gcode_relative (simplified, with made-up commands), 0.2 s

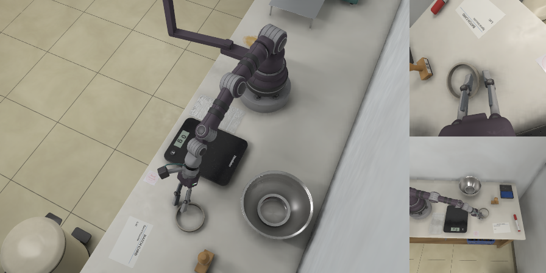R 479 -55 24, 60 -2 -80, -29 -94 -19, 22. Camera 759 216 1066, -42 -26 -87, -46 89 -4

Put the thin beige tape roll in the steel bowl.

G4 P0
